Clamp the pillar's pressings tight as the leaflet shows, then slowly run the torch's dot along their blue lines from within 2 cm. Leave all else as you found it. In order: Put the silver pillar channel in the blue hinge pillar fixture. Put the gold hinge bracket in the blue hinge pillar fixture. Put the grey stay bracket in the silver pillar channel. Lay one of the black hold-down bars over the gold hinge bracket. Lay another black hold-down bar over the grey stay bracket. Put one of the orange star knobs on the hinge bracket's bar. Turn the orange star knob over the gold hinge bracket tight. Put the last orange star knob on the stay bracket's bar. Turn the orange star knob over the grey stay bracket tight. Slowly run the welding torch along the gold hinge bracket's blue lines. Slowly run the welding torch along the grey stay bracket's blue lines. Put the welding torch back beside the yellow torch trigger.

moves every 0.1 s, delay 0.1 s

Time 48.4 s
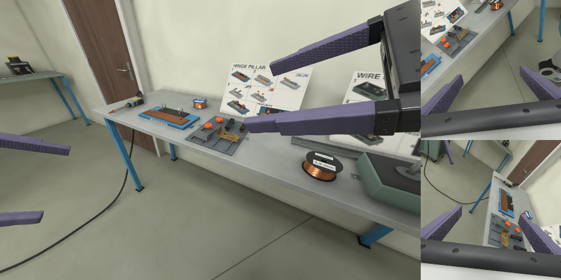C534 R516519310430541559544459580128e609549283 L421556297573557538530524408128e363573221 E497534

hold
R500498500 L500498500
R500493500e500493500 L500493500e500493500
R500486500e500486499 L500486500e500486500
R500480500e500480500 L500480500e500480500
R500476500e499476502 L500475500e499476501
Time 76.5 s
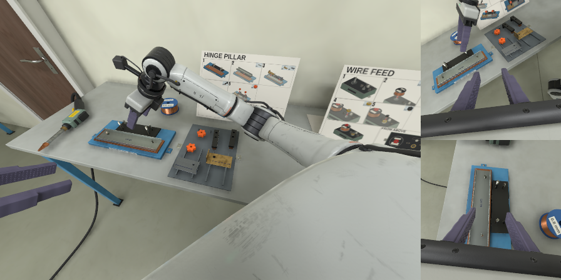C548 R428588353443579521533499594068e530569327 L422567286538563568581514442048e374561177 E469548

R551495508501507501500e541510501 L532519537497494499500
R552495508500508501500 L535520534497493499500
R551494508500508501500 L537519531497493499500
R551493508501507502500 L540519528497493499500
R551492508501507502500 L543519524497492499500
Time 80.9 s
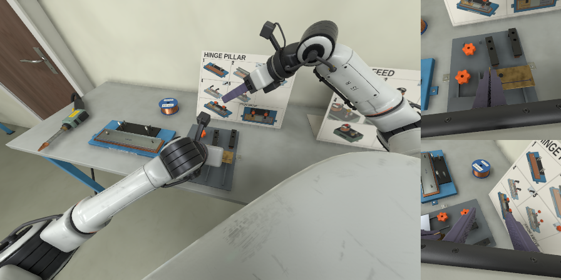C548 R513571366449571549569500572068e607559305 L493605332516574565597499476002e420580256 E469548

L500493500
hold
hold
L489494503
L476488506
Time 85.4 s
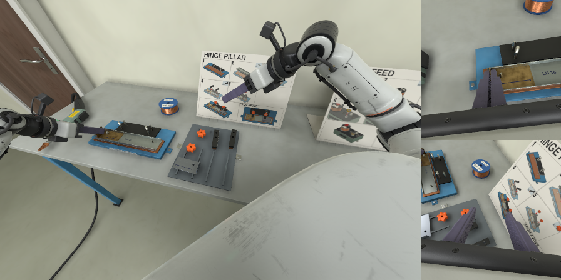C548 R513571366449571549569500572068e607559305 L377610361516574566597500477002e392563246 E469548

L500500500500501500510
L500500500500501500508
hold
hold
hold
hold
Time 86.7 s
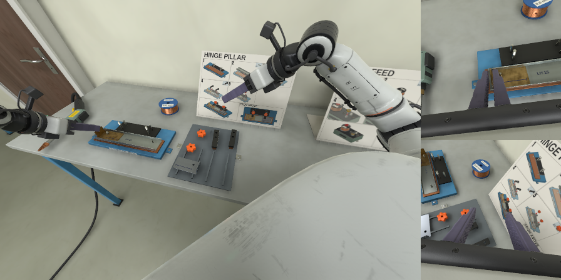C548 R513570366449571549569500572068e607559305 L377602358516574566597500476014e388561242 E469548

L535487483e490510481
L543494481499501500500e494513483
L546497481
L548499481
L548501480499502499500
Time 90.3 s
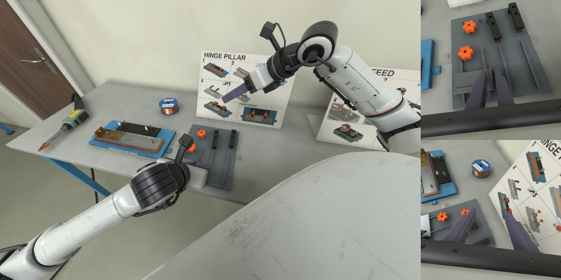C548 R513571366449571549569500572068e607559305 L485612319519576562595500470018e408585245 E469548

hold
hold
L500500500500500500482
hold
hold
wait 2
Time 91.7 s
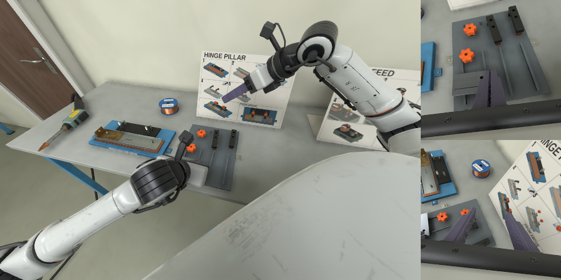C548 R513571366449571549569500572068e607559305 L485610320519576562595500470002e408584246 E469548

L500480500
L500486500
L500493500
L500498500
hold
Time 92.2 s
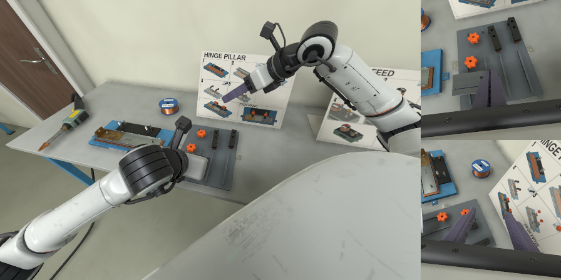C548 R513571366449571549569500572068e607559305 L484601320519576562595500470002e409580250 E469548

hold
L490494506
L479488513
L468487518500499500500
L461489522500498500500
L458494524500498500500
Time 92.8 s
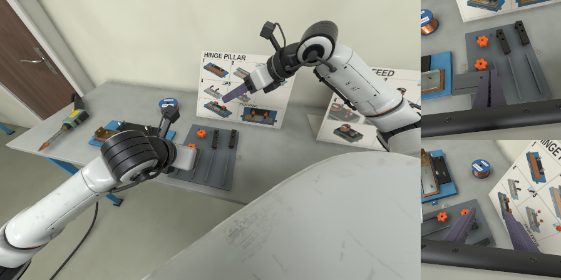C548 R513571366449571549569500572068e607559305 L476597325519576562596500470002e404577249 E469548

L457498525501497500500
L456501525501497500500
L457504524500498500500
L461512522500498500500
L467520519
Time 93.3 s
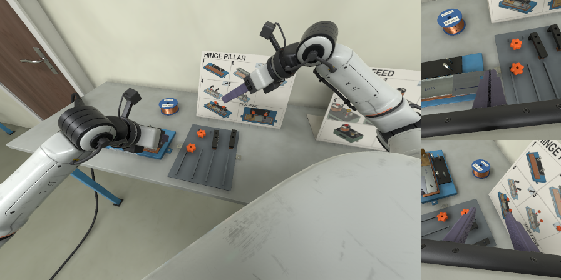C548 R513571366449571549569500572068e607559305 L452596339517577562597499474002e396573244 E469548

L475520514
L484514508501499500500
L493507503
L498502501
hold
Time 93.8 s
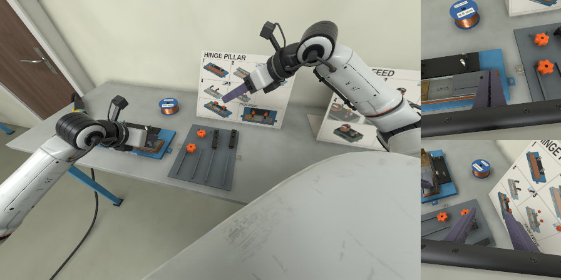C548 R513571366449571549569500572068e607559305 L440604345516576563597499476002e394575240 E469548

hold
hold
L501502500
L501504500
L500505500
L500505500
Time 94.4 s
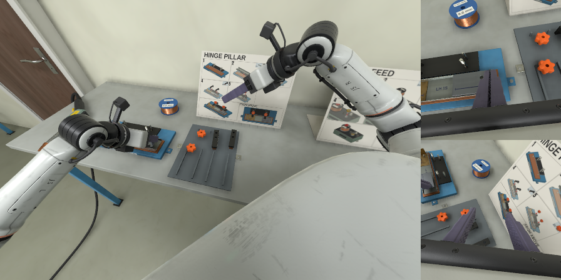C548 R513571366449571549569500572068e607559305 L441606346516576563597499476002e394575240 E469548

L500505500
L500505500
L500505500
L500505500
L500505500
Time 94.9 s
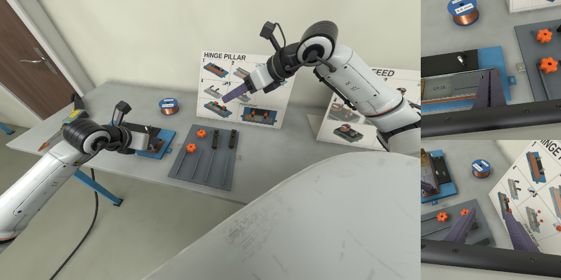C548 R513571366449571549569500572068e607559305 L441608346516576563597499476002e394577240 E469548

L500504500
L500502500
L500501499
hold
hold
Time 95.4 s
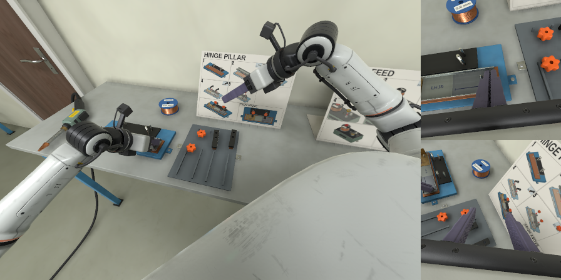C548 R513571366449571549569500572068e607559305 L441610346516576563597499476002e394577239 E469548

L500500500499500500510
L500500500499500500508
hold
hold
hold
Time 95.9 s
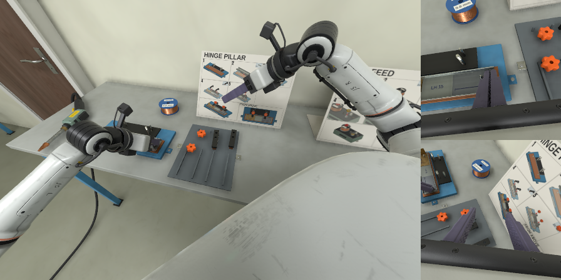C548 R513571366449571549569500572068e607559305 L441610346516576562597499476008e395577239 E469548

hold
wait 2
L499488496
L498476492
L496471490
L493471488500499500500
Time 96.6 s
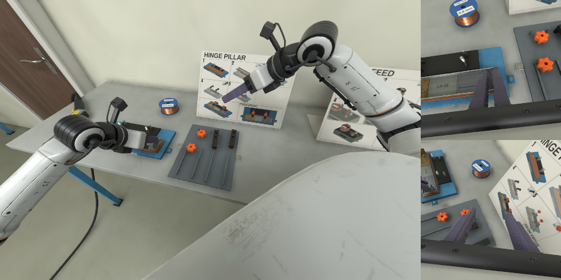C548 R513571366449571549569500572068e607559305 L440603343516576563597499476010e393575239 E469548

L484470482500497500500
L475471475500494501500
L467476470500492501500
L463484466501491500500
L461490464501491500500
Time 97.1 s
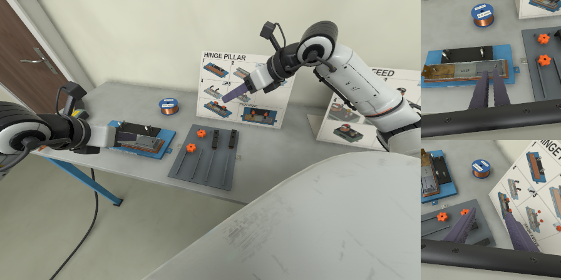C548 R513571366449571549569500572068e607559305 L427588330509576565599500486010e384569232 E469548

L460491464500490500500
L461491464500490500500
L461491464501491500500
L460489464501491500500
L461486465501490500500
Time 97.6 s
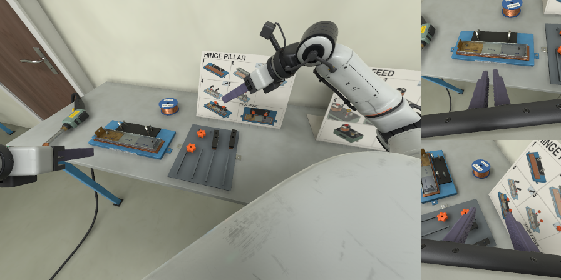C548 R513571366449571549569500572068e607559305 L405582310497574567600500504010e374566208 E469548

L461485466501490501500
L461485466501491501500
L463484466502491500500
L466485467502492500500
L474488474501494500500
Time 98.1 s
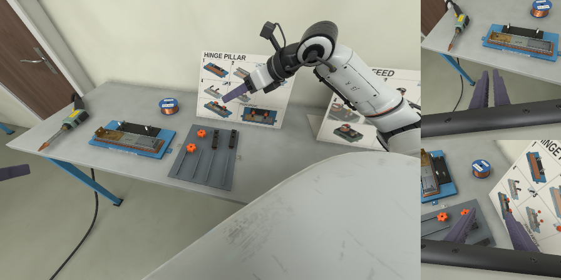C548 R513571366449571549569500572068e607559305 L386575293485572568598500521010e371555182 E469548

L482492482501496500500
L491496491500497500500
hold
hold
hold
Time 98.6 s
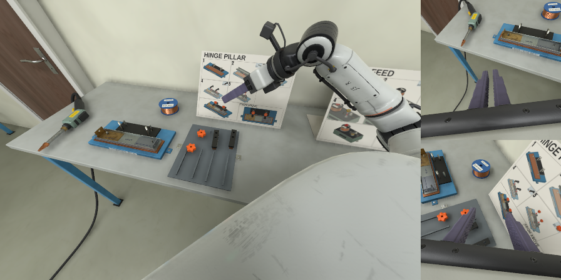C548 R513571366449571549569500572068e607559305 L377571284480571568596500528010e373546169 E469548

B500500501
B500500507
B501500520
R499500500 L499500499 B501500534
B501500547
L499500499 B501500557
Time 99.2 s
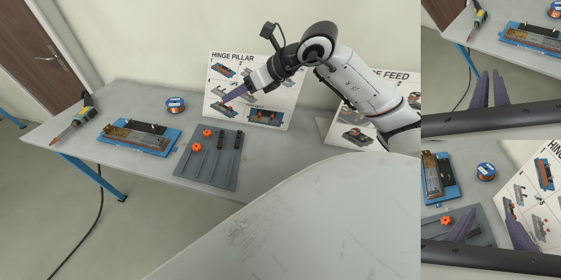C548 R513571366449571549569500572068e607559305 L377571284480571568596500528010e373546169 E469548

R499499500 B502500564
B502500568
R499500500 L500501499 B502500571
B502500570
B502500565
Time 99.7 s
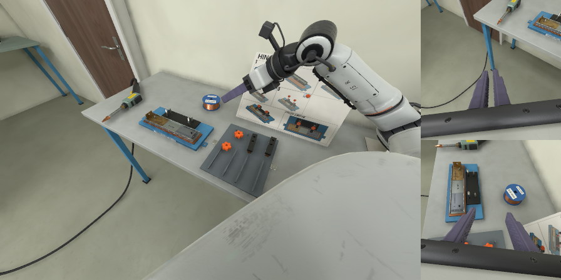C548 R513571366449571549569500572068e607558305 L377571284480571568596500528010e373546168 E469548

L500500501 B502500558
B501500549
R501500500 B501500537
B501500524
R501500500 L501500501
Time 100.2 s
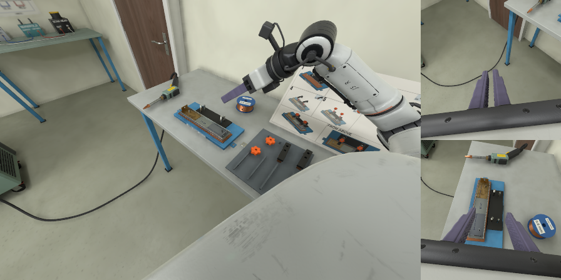C548 R513571366449571549569500572068e607559306 L377571284480571568596500528010e374546168 E469548

L501500502 B508500501
R501500500 B523500499
B538500500
B545500500
B542500500
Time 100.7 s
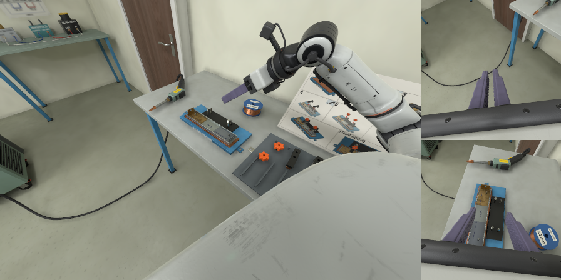C548 R513570366449571549569500572068e607559305 L377571284480571568596500528010e373547169 E469548

B530500500
B513500500
B501500496
B498500488
B499500479
